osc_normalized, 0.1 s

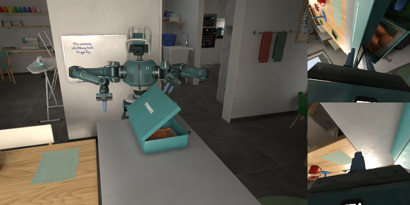R 453 -226 933, 53 6 -85, -11 99 0, 0. L 465 211 1074, 55 -47 -69, -23 72 -66, 23. Base. Camera 1889 144 1550, -93 -1 -36, -1 100 0

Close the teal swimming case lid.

[0.000, 0.000, 0.000, 0.000, 0.000, 0.000, 1.00, -0.011, 0.048, -0.071, -0.037, -0.013, 0.000, 0.48, 0.000, 0.000, 0.000]
